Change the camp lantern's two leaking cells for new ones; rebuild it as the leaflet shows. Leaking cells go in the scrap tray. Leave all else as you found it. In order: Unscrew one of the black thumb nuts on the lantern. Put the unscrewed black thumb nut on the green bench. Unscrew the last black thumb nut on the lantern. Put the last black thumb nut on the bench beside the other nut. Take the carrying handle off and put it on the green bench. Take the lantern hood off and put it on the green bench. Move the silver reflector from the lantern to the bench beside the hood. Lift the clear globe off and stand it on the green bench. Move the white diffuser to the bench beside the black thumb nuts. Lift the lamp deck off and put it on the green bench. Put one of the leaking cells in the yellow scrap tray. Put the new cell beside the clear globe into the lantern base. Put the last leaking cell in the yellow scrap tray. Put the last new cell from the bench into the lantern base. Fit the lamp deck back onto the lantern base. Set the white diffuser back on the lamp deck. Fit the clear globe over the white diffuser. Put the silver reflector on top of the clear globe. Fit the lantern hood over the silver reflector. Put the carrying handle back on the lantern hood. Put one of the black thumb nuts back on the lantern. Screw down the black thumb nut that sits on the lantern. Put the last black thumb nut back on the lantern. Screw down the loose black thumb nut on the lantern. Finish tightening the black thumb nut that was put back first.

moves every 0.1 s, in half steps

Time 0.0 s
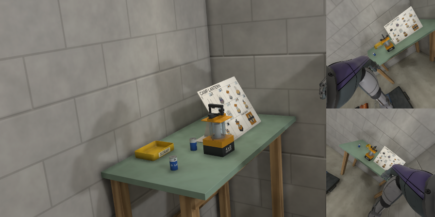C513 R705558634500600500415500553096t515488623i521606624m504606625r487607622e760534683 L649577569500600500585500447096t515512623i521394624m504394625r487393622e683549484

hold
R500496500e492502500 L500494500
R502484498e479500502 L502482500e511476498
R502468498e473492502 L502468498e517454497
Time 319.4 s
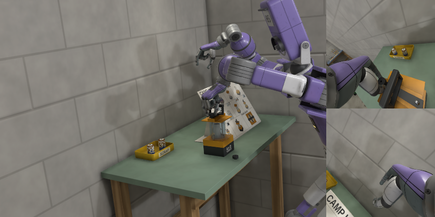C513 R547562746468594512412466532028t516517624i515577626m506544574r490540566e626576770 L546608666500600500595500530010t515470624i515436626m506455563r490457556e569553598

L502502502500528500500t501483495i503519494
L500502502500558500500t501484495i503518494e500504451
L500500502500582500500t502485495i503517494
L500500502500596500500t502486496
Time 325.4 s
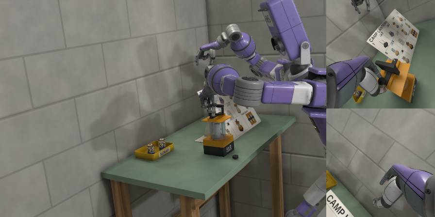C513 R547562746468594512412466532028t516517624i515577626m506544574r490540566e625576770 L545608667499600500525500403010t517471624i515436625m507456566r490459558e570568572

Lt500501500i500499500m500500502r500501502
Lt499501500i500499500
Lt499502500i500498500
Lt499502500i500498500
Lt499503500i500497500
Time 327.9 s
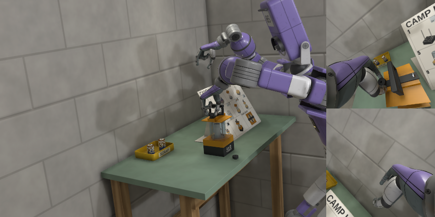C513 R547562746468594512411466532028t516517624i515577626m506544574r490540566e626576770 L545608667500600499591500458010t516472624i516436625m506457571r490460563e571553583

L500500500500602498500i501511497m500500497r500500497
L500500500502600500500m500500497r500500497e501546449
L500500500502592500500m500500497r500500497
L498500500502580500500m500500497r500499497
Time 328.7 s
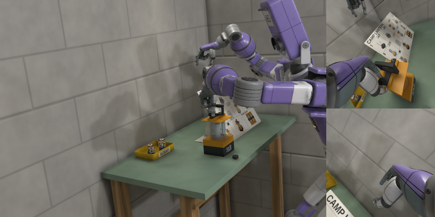C513 R547562746468594512412466532028t516517624i515577626m506544574r490540566e626576770 L545608667499600500525500403012t517473625i515434625m506457567r490460560e570567572

L500500500500440500500t499501500i500498500r500500501e511456496
L500500500500420500500t500502500i500497500
L500500500500410500500t500503500
L500498500502404500500m500500501r500500501
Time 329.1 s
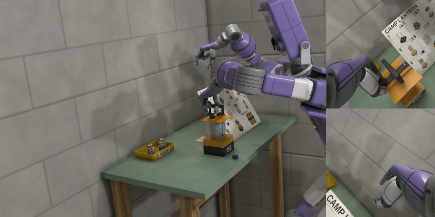C513 R547562746468594512412466532028t516517624i515577626m506544574r490540566e626576770 L545608667500600499576500435016t516475624i516431625m506457568r490460560e571557574

L500500502502400500500i500499500m500500502r500500503e500452566
L500500502500398500500t499501500i499498500m500499504r500500504
L500500500500398500500t499501500r500500504
L500500500498412500500i500499500m500500502e501478582
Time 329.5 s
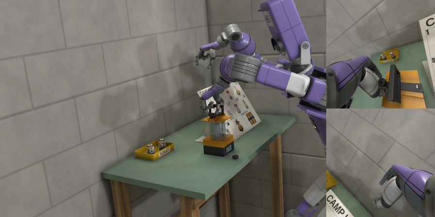C513 R547562746468594512412466532028t516517624i515577626m506544574r490540566e625576770 L545608667500600501600500503019t515476624i515429625m506456571r490460565e571549589

L500500498498428500500t499497500i500503500m500500503r500500502
L502500500498458500500t499491500i500508500
L502500500498488500500t500488500i501511500m500500502
L500500500498524500500t500498499i500501499
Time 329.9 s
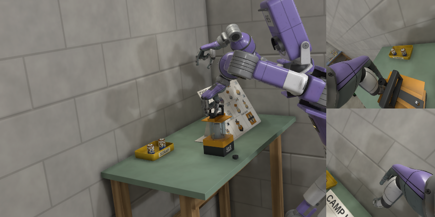C513 R547562746468594512412466532028t516517624i515577626m506544574r490540566e626576770 L545608667500600500597500526011t514472625i515435626m506456574r490460566e572547599

L498500500500556500500t501495498i501503498m500500499r500500499e499504449
L498502500500580500500t501489496i501508497m500500497r500500497
L500500500500596500500t500486496i501511497
L500500500500602500500i501510497m500500497r500500497e503534411
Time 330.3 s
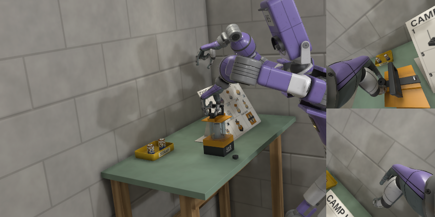C513 R547562746468594512412466532028t516517624i515577626m506544574r490540566e626576770 L545608667500600499594500466011t516471624i515436624m506456571r490460563e571551585

L500500500502606500500t500486496i502511497m500500497r500500497
L500500500502602498500i502511497m500500497r500500497
L498500500500598498500m500500497r500500497
L498498500502586500500
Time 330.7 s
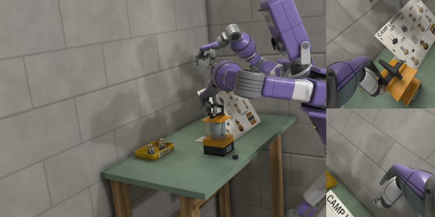C513 R547562746468594512412466532028t516517624i515577626m506544574r490540566e626576770 L545608667500600499547499412010t516471624i516435625m507456567r490460559e571560573

L498498500502574500500t500489497i501510497m500500498r500500498e493538492
L498498500502548500500t500495499i501504499m500500499r500499500
Lt500501500i500499500m500500501r500500501
L500500500500484498500i500499500m500500502
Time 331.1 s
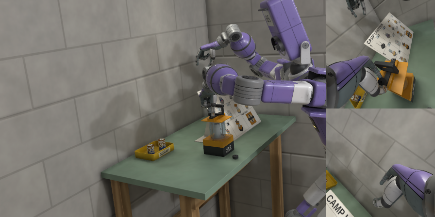C513 R547562746468594512412466532028t516517624i515577626m506544574r490540566e626576770 L545608667499600500522500403013t516473624i516434625m507456567r490460559e570566572

L500500500500452498500t499501500i500498500
L500500500500428500500t499502500i500498500
L500500500500416500500
L500500502500404500500t500503500m500500502r500500502e505444542
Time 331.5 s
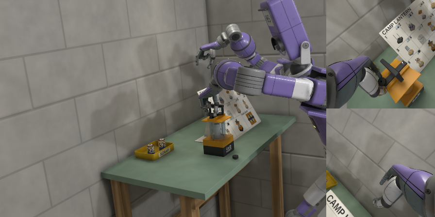C513 R547562746468594512412466532028t516517624i515577626m506544574r490540566e626576770 L545608666500600500570499429015t515474624i516432625m507456568r490460560e572558573

L500500502500400500500i500498500m500500504r500500504
L500500500500398502500t500502500m500500504r500500505
L500500500500398502500e502460588
L500500500500404500500m500500502r500500502
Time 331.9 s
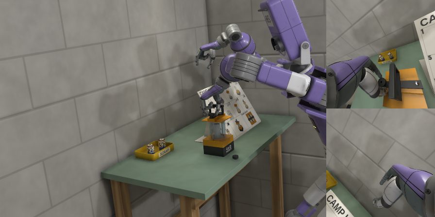C513 R547562746468594512411466532028t516517624i515577626m506544574r490540566e625576770 L545608667500600501600500497018t515477624i516430625m507456572r490460565e572548588

L502500500500420500500t500499500i500498500m500500502r500500501
L502500500498446500500t500494500i500504500r500500501
L500500500498474500500t500488500i500510501
L500500500498510500500
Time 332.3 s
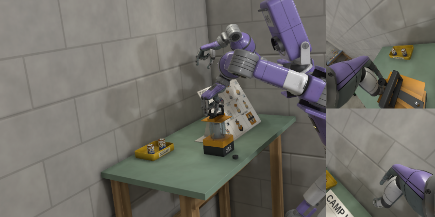C513 R547562746468594512412466532028t516517624i515577626m506544574r490540566e625576770 L545608667500600500596500528011t515472625i515435626m507456574r490460566e572546599

L500500500500544500500t500499499i500503500e500500461
L498502498500572500500t500494498i500504498m500500499r500500499
L498502498500590500500t501488496i502509496m500500497r500500497
L500502500500602500500t500485496i502511496e501530410
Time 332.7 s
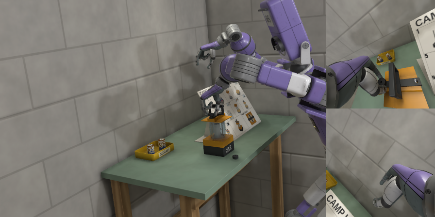C513 R547562746468594512412466532028t516517624i515577626m506544574r490540566e626576770 L545608667500600500596500473011t516472624i516436625m507456572r490460564e572549587

L500500500500604500500m500500497r500500497
L500500500500602500500t500484496i502512497m500500497r500500497
L500500500500596498500t500485496m500500497r500500497
L500500500502590498500i501513496m500500497r500500497
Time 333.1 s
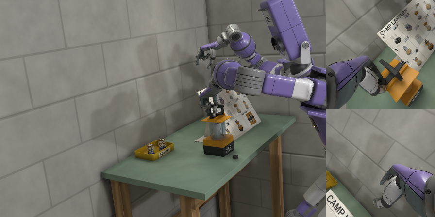C513 R547562746468594512412466532028t516517624i515577626m506544574r490540566e626576770 L545608667500600499553499415010t515470624i516435625m507456568r490460560e572558573

L498500502502582498500
L498500502502560500500t500492498i501508498e491532504
L500500502502530500500t500499500i501500500m500500501r500500501
Lt500501500i501499500
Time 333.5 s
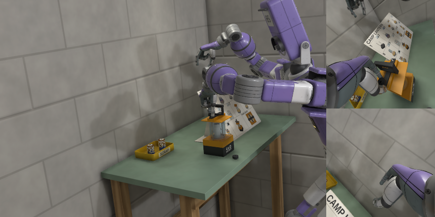C513 R547562746468594512412466532028t516517624i515577626m506544574r490540566e626576770 L545608667499600500520500402012t516472625i516434625m507456568r490460559e570565572

L500500500500502500500t500501500i501498500
Lt500501499i501498500m500500501r500500501
Lt499502499i500497500
Lt500503500i500497500
L500500500500498498500
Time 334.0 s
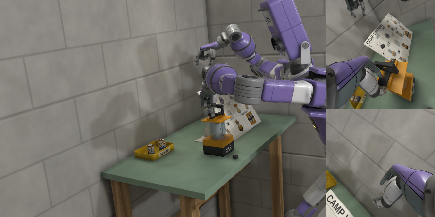C513 R547562746468594512412466532028t516517624i515577626m506544574r490540566e626576770 L545608667499600500519500402016t515474624i516431625m507456569r490460561e570565572

L500500500500476498500t500503500i500499500m500500502r500500502
L500500500500448500500i499500500m500500504r500500504
L500500500500426502500i499500500r500500504
L500500500500414500500m499500503r500500503
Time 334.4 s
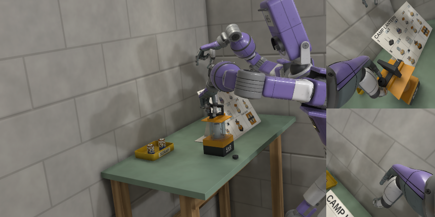C513 R547562746468594512412466532028t516517624i515577626m506544574r490540566e626576770 L545608667500600500552500414019t515477624i516430625m507456572r490460564e572559572

L500498500500406500500
L500498500500400500500e504446560
L500500502500396500500
L500500500500398502500e502462588
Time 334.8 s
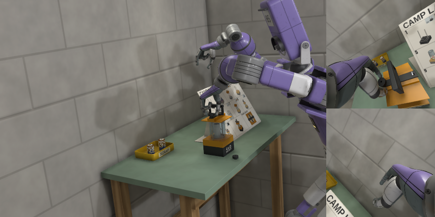C513 R547562746468594512412466532028t516517624i515577626m506544574r490540566e626576770 L545608667501600500596499471019t515477624i516430625m506456574r490460566e572549584

L500500500500408502500
L500500500500424502500
L500500500498452500500t500494500i500506500
L500500500498478500500t500489500i500511500
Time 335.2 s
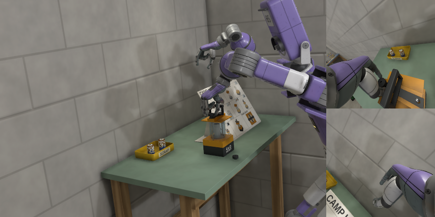C513 R547562746468594512412466532028t516517624i515577626m506544574r490540566e626576770 L545608667499600500597501526017t515476624i516431625m506456574r490460566e573545598

L502500500498514500500t499489500i500511500e502496490
L500500500500546500500t500501500i500501500
L500502498500572498500t500496498i501506497m500500499r500500499e498510430
L500502498500594498500t501490496i502511495m500500497r500500497
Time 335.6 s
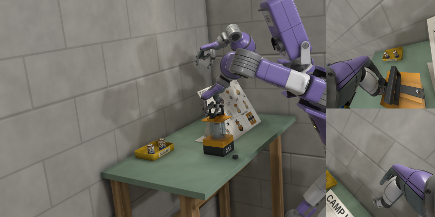C513 R547562746468594512412466532028t516517624i515577626m506544574r490540566e626576770 L545608667500600500600500497012t516473624i515435626m506456574r490460565e573546591

L502502500500602500500t500487496i502512495
L502500500500604500500t500487496i502513496m500500497r500500497e500542420
L502500500500600500500t500488497m500500497r500500497
L500498500502598498500m500500497
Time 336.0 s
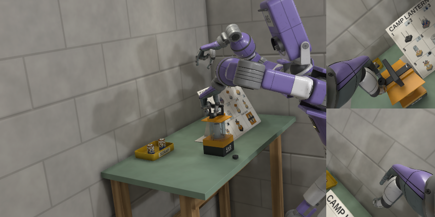C513 R547562746468594512411466532028t516517624i515577626m506544574r490540566e625576770 L545608667499600499571499430010t516471623i516435625m506456570r490460561e572554575

L500498500502590498500i502514496m500500497r500500497
L500500500502578498500e489546494
L500500500502556500500t500494499i501507499r500500499
L500500500500530500500t500499500i500499500m500500502r500500502
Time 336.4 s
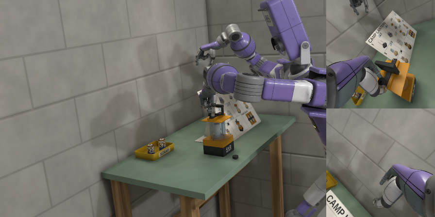C513 R547562746468594512412466532028t516517624i515577626m506544574r490540566e626576770 L545608667500600500522500403010t516471624i516436625m506456567r490460559e570564572

L500500500500494500500t500501500m500500502r500500502
L500500500500460500500t500501500i500498500
L500500500500434500500t500502500i500498500
L500500500500420500500t500502500i500498500e514440513
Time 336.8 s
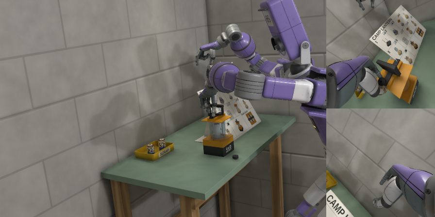C513 R547562746468594512412466532028t516517624i515577626m506544574r490540566e626576770 L545608667500600500545500411013t516473624i516433625m506456569r490460560e571560572

L500500502500412500500t500502500
L500498500500404500500t500502500i500498500m500500502r500500503
L500500500500400500500t500502500m500501503r500500504e504452570
L500500500500394502500i499498500m500501504r500500504
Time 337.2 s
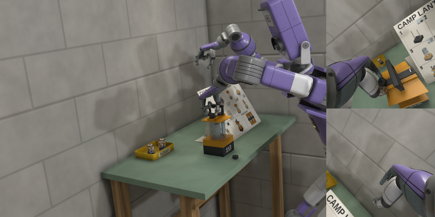C513 R547562746468594512411466532028t516517624i515577626m506544574r490540566e626576770 L545608667501600500592499460017t515475624i516431625m506456570r490460563e573548582

L500498500500398502500m500500502
L500498500500414502500t500501500m500500502e504478587
L500500500498436500500t500497500i500503500r500500501
L502502500498464500500t500491500i501509500m500500502
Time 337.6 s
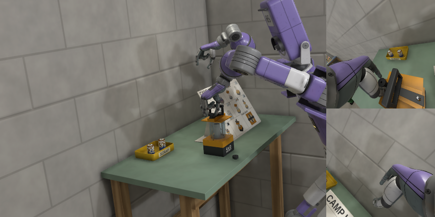C513 R547562746468594512412466532028t516517624i515577626m506544574r490540566e626576770 L545608667500600500597500523017t515476624i515430625m506457573r490460565e574543598

L502502500500496500500t500489500i501511500
L500500500500530500500t499500500i500501500m500499500
L498500500498560500500t500496498i500504498m500500498r500500499
L500500500500584500500t500490496i501509496m500500497r500500497e498516422
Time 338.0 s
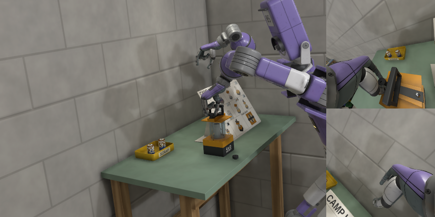C513 R547562746468594512412466532028t516517624i515577626m506544574r490540566e626576770 L545608667500600499600500505012t516472624i515435625m506456574r490460566e573545594

L500500500500598498500t501487496i502511496m500500497
L500500500500604498500t500486497i502512497m500500497r500500497e498540412
L500498500500602500500t500487497m500500497r500500497
L500498500502600500500m500500497r500500497
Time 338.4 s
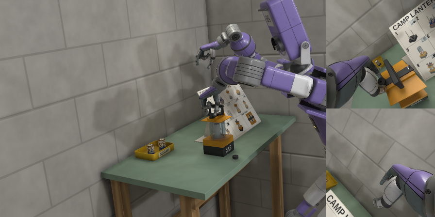C513 R547562746468594512412466532028t516517624i515577626m506544574r490540566e626576770 L545608667500600499577499436010t516470624i516435625m506456570r490460562e573552577

L500500500502590498500m500500497r500500497e495546464
L500500500502582498500
L500500502502570500500t500490497i501510497m500500498r500500498
L500500502502544500500t500496499i500504499m500500501r500500501
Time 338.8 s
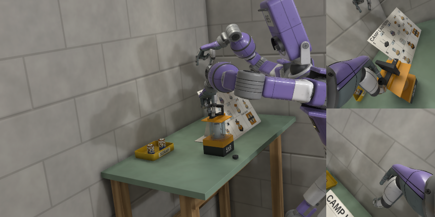C513 R547562746468594512412466532028t516517624i515577626m506544574r490540566e626576770 L545608667499600500527500404010t516471624i515435625m507456566r490460558e571562572

Lt500501500i500499500
L500498500500480500500
L500500500500448500500t500501500i501498500
L500500500500426500500t500502500i500497500e515442505
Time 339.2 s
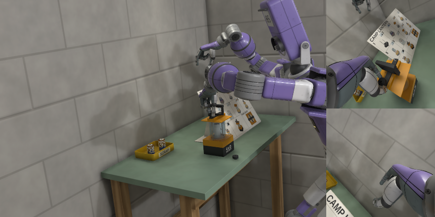C513 R547562746468594512412466532028t516517624i515577626m506544574r490540566e626576770 L545608667499600500537500407013t516473624i516434625m507456568r490460560e571560572

L500500500500416500500t500503500i500496500
L500500500500408500500i500498500
L500500500500402500500t500502500i500499500m500500503r500500502e506446559
L500498500500398500500t500502500m500500504r500500504
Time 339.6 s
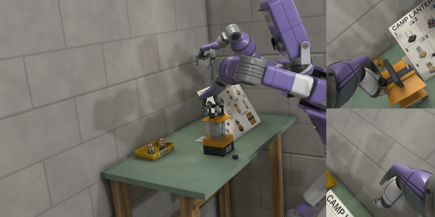C513 R547562746468594512412466532028t516517624i515577626m506544574r490540566e626576770 L545608667500600500581500442017t516475624i516430625m507456568r490460560e573548579

L500500500500394500500i499499500m500500504r500500505
L500500500500404502500e503474591
L500500500500422502500t499500500m500500503r500500502
L500500500498448500500t499494500i500506500
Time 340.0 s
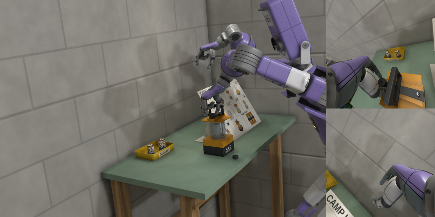C513 R547562746468594512412466532028t516517624i515577626m506544574r490540566e626576770 L545608667499600501598500517019t515477624i515429625m507457573r490460565e574542597

L500500500498474500500t500488500i501511500
L500500500500510500500t500489500i501512500
L500500500500544500500t500498499i500501499m500500499e500500461
L500502500498570500500t501493497i501506497m500500497r500499498
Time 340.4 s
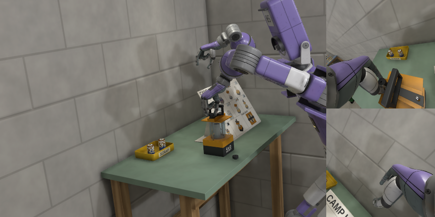C513 R547562746468594512412466532028t516517624i515577626m506544574r490540566e626576770 L545608667500600500599500514011t515472625i515435626m507457574r490460566e574542596

L500502500500592500500t501488495i502511495r500500497e497522416
L500500500500602498500m500500497r500500497
L500500500500602498500t500486497i502512497m500500497r500500497e497542418
L500498500502600500500t500487497m500500497r500500497
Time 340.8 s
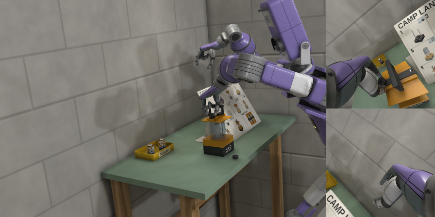C513 R547562745468594512412466531028t516517624i515577626m506544574r490540566e626576770 L545608667500600499583499445010t516471624i515436625m507456570r490460562e573549579

L500498500502594500500i502513497m500500497r500500497
L500500500502588500500m500500497r500499497
L500500502500576498500
L500500502500562498500t500492498i501508498r500500499
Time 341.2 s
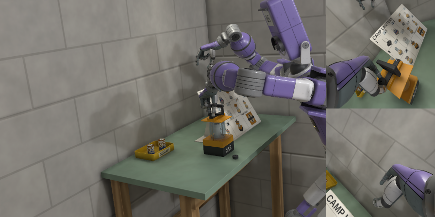C513 R547562746468594512412466532028t516517624i515577626m506544574r490540566e626576770 L545608667500600499533500406010t515471624i515436625m507456567r490459558e571560572

L500500502500534500500t500499500i500501500m500500501r500501501
L500500500500512500500t500501500i500499500
L500500500500502500500t500501500i500498500
Lt500501500i500498500m500500501r500500501
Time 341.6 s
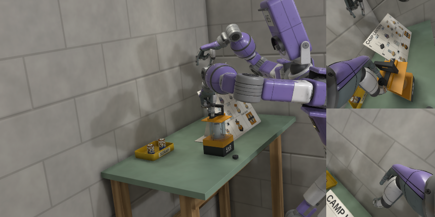C513 R547562746468594512412466532028t516517624i515577626m506544574r490540566e626576770 L545608667500600500518500402013t515473624i515434625m507456567r490460559e570564572

L500500500t500502500i500497500
Lt500503500i500497500
hold
Lt500502500m500500502r500500503
L500500500500482500500i500499500m499500504r500500504e507478495
L500500500500456500500m499500505r500500504
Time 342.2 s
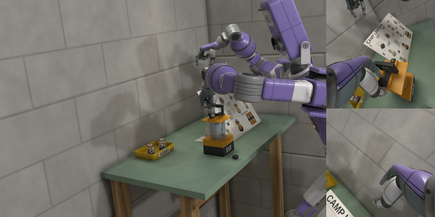C513 R547562746468594512411466532028t516517624i515577626m506544574r490540566e626576770 L545608667500600500523500403018t515476624i515430625m507457570r490460562e571562572

L500500500500432500500t500501500i500499500m500500502r500500503
L502500500500420500500m500500502r500500502
L500500500500410500500
L500500500500402500500r500500501e509444555
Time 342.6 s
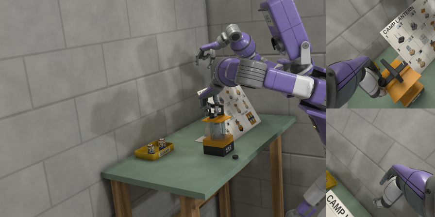C513 R547562746468594512412466532028t516517624i515577626m506544574r490540566e626576770 L545608667500600499573499431019t515477624i515429625m506457573r490460565e573551576

L500500500500398500500
L500498500500398502500
L500500500500402502500e492492584
L500500500500416502500
